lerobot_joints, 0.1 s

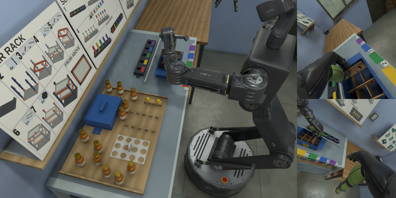R joints 47 100 0 124 103 -92 34, 314 -374 1167, 0 0 -100, 100 0 0, 96, tips 15 -12 123, 21 106 124, 4 106 125, -13 107 122, -28 104 102. L joints 85 9 -83 70 95 -55 -18, 531 -116 947, 1 -6 -100, -25 97 -6, 0, tips 15 -39 124, 24 -53 126, 6 -53 126, -10 -42 58, -22 -41 53. Torso joints 388. Base. Camera 112 956 1778, 32 -58 -75, -88 -48 0
{"right_j1.pos": 46.6, "right_j2.pos": 100.2, "right_j3.pos": -0.4, "right_j4.pos": 124.2, "right_j5.pos": 103.5, "right_j6.pos": -91.9, "right_j7.pos": 33.5, "right_grip.pos": 100, "right_thumb_x.pos": 14.9, "right_thumb_y.pos": -12.0, "right_thumb_z.pos": 123.1, "right_index_x.pos": 21.1, "right_index_y.pos": 105.6, "right_index_z.pos": 124.2, "right_middle_x.pos": 4.0, "right_middle_y.pos": 106.3, "right_middle_z.pos": 125.3, "right_ring_x.pos": -12.5, "right_ring_y.pos": 106.7, "right_ring_z.pos": 121.6, "right_little_x.pos": -28.1, "right_little_y.pos": 104.4, "right_little_z.pos": 102.2, "left_j1.pos": 84.5, "left_j2.pos": 8.7, "left_j3.pos": -82.7, "left_j4.pos": 69.9, "left_j5.pos": 94.8, "left_j6.pos": -55.2, "left_j7.pos": -18.2, "left_grip.pos": 0, "left_thumb_x.pos": 14.8, "left_thumb_y.pos": -38.5, "left_thumb_z.pos": 124.1, "left_index_x.pos": 23.7, "left_index_y.pos": -53.0, "left_index_z.pos": 125.5, "left_middle_x.pos": 5.9, "left_middle_y.pos": -52.8, "left_middle_z.pos": 125.7, "left_ring_x.pos": -10.3, "left_ring_y.pos": -41.8, "left_ring_z.pos": 58.3, "left_little_x.pos": -21.5, "left_little_y.pos": -40.9, "left_little_z.pos": 53.2, "t1.pos": 387.5, "forward.pos": 0.0, "left.pos": 0.0, "turn_left.pos": 0.0}

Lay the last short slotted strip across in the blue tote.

{"right_j1.pos": 46.6, "right_j2.pos": 100.2, "right_j3.pos": -0.5, "right_j4.pos": 124.2, "right_j5.pos": 103.5, "right_j6.pos": -91.9, "right_j7.pos": 33.5, "right_grip.pos": 100, "right_thumb_x.pos": 14.9, "right_thumb_y.pos": -12.0, "right_thumb_z.pos": 123.1, "right_index_x.pos": 21.1, "right_index_y.pos": 105.6, "right_index_z.pos": 124.3, "right_middle_x.pos": 3.9, "right_middle_y.pos": 106.3, "right_middle_z.pos": 125.3, "right_ring_x.pos": -12.6, "right_ring_y.pos": 106.7, "right_ring_z.pos": 121.6, "right_little_x.pos": -28.2, "right_little_y.pos": 104.3, "right_little_z.pos": 102.2, "left_j1.pos": 83.7, "left_j2.pos": 8.6, "left_j3.pos": -83.0, "left_j4.pos": 69.8, "left_j5.pos": 94.3, "left_j6.pos": -54.7, "left_j7.pos": -18.3, "left_grip.pos": 0, "left_thumb_x.pos": 15.2, "left_thumb_y.pos": -44.2, "left_thumb_z.pos": 122.3, "left_index_x.pos": 23.1, "left_index_y.pos": -49.4, "left_index_z.pos": 124.2, "left_middle_x.pos": 6.3, "left_middle_y.pos": -49.5, "left_middle_z.pos": 123.6, "left_ring_x.pos": -10.5, "left_ring_y.pos": -41.9, "left_ring_z.pos": 58.3, "left_little_x.pos": -20.6, "left_little_y.pos": -40.2, "left_little_z.pos": 53.2, "t1.pos": 387.5, "forward.pos": 0.0, "left.pos": 0.1, "turn_left.pos": 0.0}
